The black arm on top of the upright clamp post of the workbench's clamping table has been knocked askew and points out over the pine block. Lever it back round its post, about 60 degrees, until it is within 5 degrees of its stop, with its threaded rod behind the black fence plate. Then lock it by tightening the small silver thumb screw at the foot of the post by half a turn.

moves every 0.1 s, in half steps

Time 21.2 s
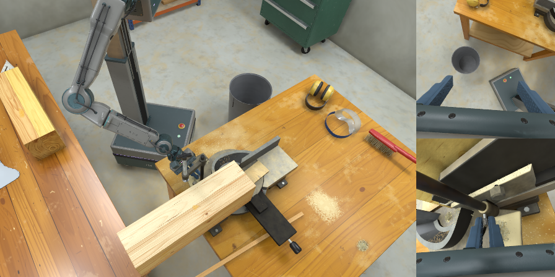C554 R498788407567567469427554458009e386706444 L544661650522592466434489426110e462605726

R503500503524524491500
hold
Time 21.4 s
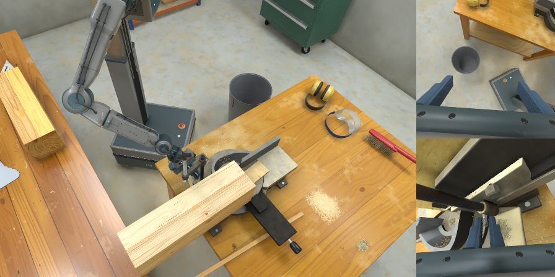C554 R498788407567567469426559468010e386706444 L544661650522592466434489426110e462605726

R503500503
R503500503503504501500
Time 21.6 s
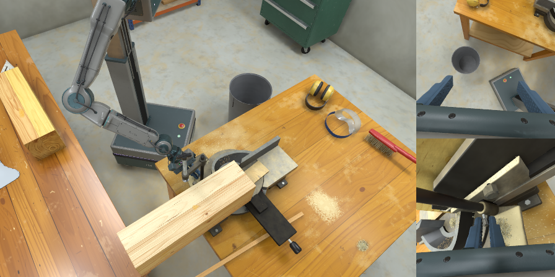C554 R498788407568567469426560470011e386706444 L544661650522591466434489426110e462605725

hold
hold
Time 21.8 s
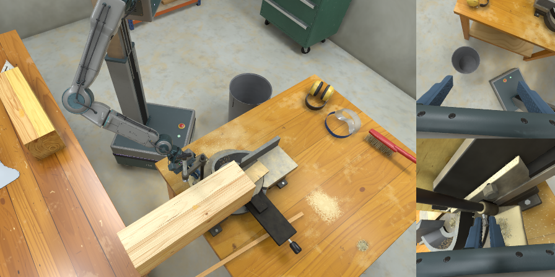C554 R498788407567567469426560470010e386706444 L544661650522592466434489426110e462605725

hold
R500498500500500500500
hold
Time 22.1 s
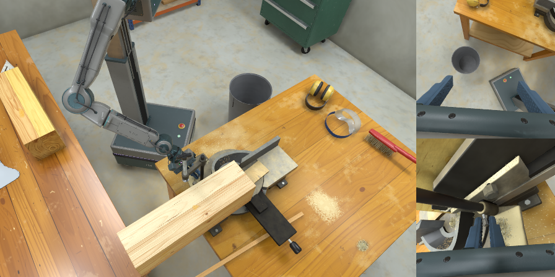C554 R498788407567567469426560470010e386706444 L544661650522592466434489426110e462605726

hold
hold
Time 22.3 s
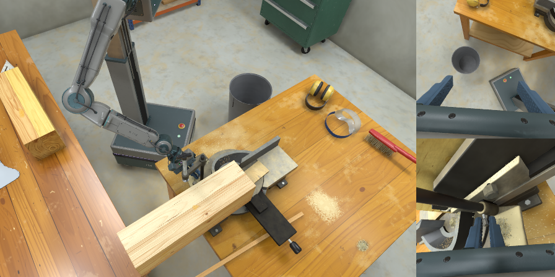C554 R498788407568567469426560470010e385706444 L545661650522592466434489426110e462605726

R498498501500500500500
hold
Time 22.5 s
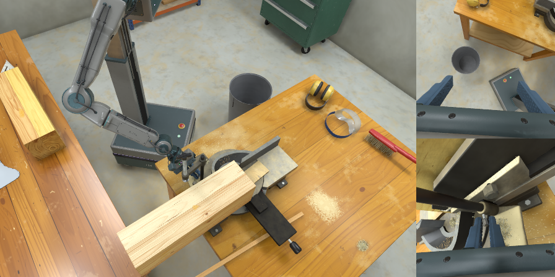C554 R498788407568567469427561470010e385706444 L544661650522592466434489426110e462605726

hold
hold
R498498501500502500520
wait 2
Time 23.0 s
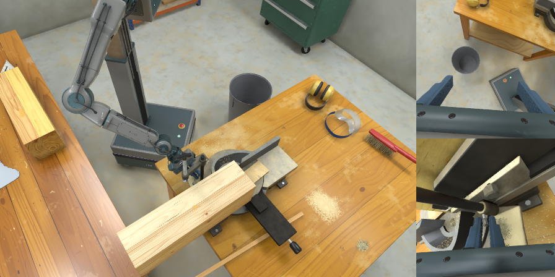C554 R498788407568566469427561469010e385706444 L545661650522592466434489426110e462605725

hold
hold
